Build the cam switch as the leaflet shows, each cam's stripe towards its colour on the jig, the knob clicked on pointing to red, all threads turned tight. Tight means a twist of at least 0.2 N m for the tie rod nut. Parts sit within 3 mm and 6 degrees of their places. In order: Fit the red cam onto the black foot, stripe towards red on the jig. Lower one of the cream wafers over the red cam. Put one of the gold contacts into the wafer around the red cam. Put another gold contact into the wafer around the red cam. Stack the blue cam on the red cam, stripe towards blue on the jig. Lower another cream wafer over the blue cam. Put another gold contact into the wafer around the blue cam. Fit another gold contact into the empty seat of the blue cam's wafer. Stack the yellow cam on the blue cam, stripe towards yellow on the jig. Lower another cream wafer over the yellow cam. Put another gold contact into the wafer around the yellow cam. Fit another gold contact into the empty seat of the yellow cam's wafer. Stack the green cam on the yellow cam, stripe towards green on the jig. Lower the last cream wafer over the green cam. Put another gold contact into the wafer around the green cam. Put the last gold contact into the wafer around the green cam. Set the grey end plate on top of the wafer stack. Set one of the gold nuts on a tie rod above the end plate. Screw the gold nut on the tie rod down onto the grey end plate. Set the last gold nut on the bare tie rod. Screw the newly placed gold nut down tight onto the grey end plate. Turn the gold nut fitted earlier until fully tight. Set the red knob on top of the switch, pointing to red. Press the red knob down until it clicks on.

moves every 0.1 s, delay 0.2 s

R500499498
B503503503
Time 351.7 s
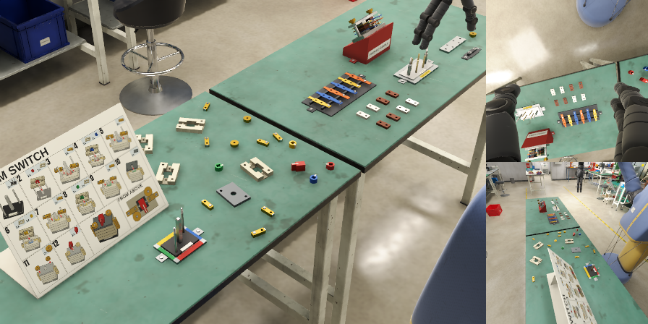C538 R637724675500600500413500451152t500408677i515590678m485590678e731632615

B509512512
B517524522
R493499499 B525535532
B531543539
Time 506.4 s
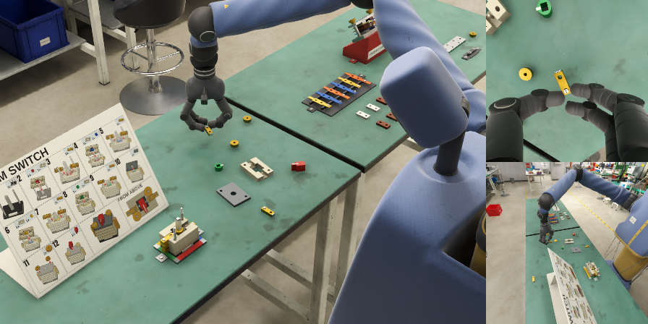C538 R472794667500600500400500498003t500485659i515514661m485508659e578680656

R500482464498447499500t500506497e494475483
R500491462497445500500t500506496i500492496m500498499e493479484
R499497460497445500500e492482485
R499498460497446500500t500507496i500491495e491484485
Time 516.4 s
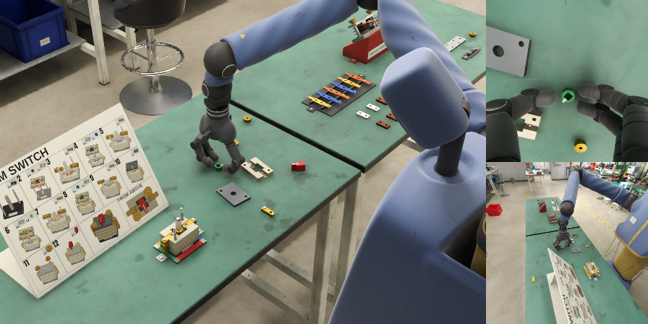C538 R482807634500600501423499563031t500472658i515526660m485526660e581684659

R500500498
hold
hold
Rt500504500i500496500m500496500
Rt500505500i500495500m500495500
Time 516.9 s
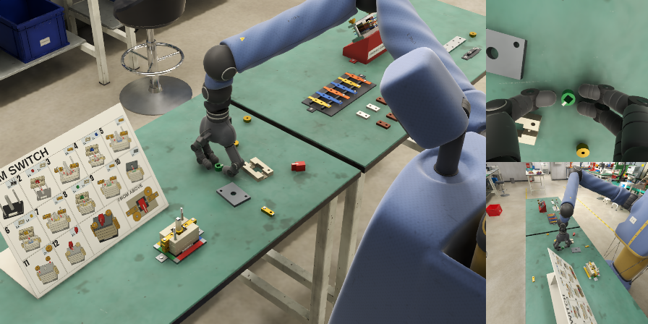C538 R482808634500600501423499564031t500472658i515526660m485526660e581686660

hold
Rt500503500i500495500m500495500
Rt500502500i500495500m500495500
Rt500503500i500495500
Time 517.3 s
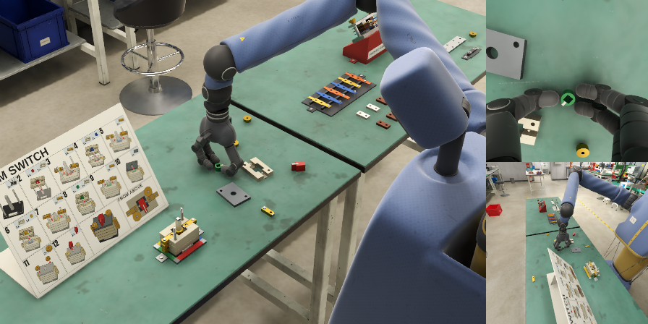C538 R482809634500600501423499564022t500477658i515522660m485522660e581686660

Rt500503500i500495500m500495500
Rt500504500i500495500m500495500
Rt500504500i500495500
Rt500499500i500499500m500499500
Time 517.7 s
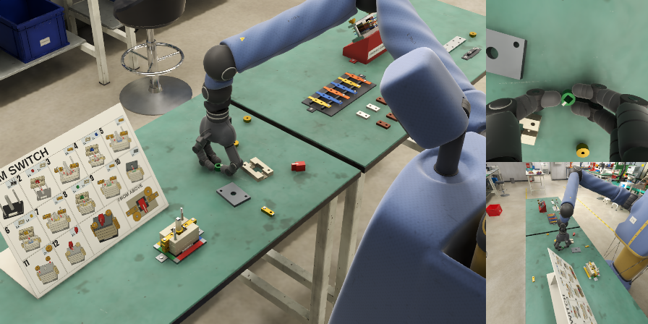C538 R482809634500600501423499564014t500480659i515516660m485516660e581686660

Rt500501499i500499499m500499499
Rt500503497i500498498m500498498
R500498499t500505497i500497498m500497498
R500492499
R500483498500499500500t500505499i500496499m500496499
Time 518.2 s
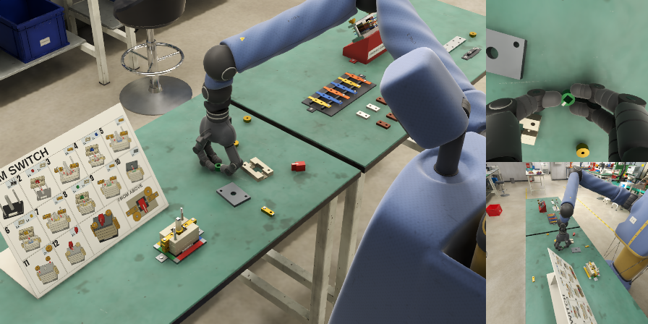C538 R482809634500600500423499564011t500481658i515514660m485515659e581686660

R499470495500493500500e503482494
R498459491500485500500e502473490
R495453484500473500500i500495498m500495498e500468486
R493453477500461500500e496467482
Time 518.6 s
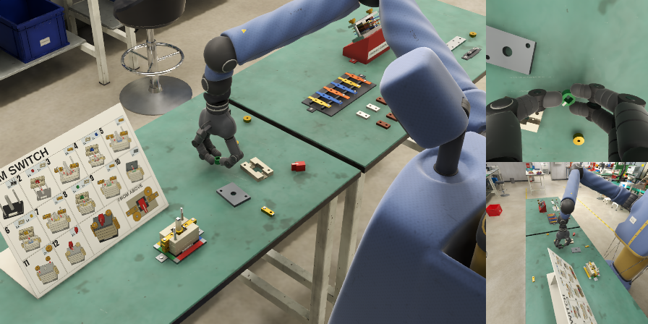C538 R481800633499600500419499558009t500482658i515514660m485515660e582682659

R491463469500452500500e490469479
R489475463500448500500e485474479
R488487460501446500500e481480479
R487494458500444500500e478484479
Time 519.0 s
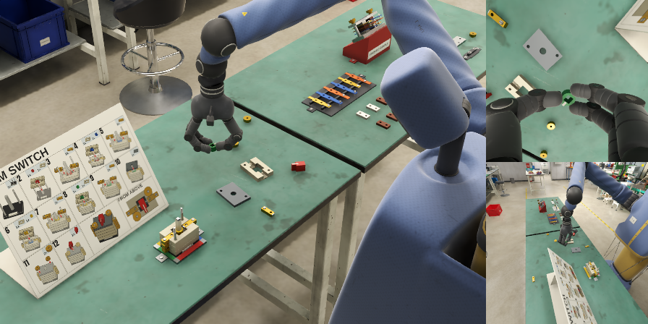C538 R478782622499600500400499501009t500482658i515514660m485514660e581667651

R488498457500445500500e477487479
R488498457500445500500e477486478
R488499457500445500500e477486476
R488499457500446500500e477486475
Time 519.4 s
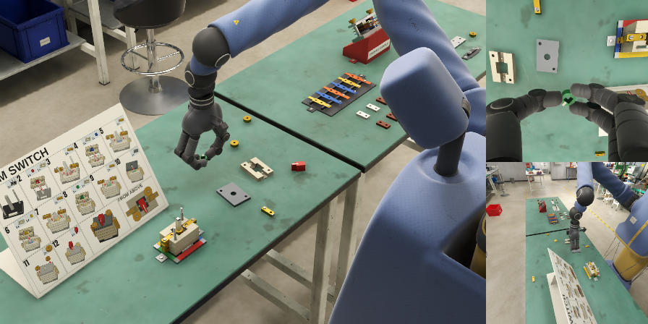C538 R473780605499600500432500427009t500482658i515514660m485514660e572658641

R488499457500446500500e478487474
R487499457499446500500e478486471
R487499457499446500500e478486469
R488498458500447501500e479486469
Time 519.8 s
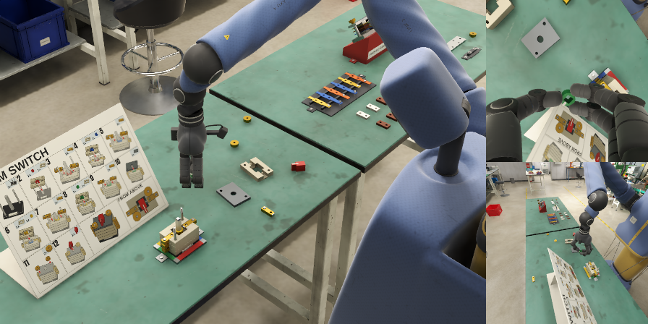C538 R467780586500600500507500400009t500482658i515514660m485514660e562651629

R489498458500447501500e480487468
R489499461500448501500e482488468
R491502468500451500500e484490470
R493504475500458500500e487493475
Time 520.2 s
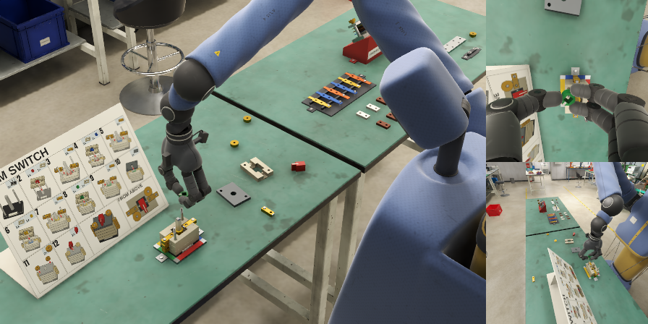C538 R462780569500600500576500435009t500482658i515514660m485514660e552643614

R495507483499469500500e489498484
R497508489499481501500
R499505495500491501500
hold
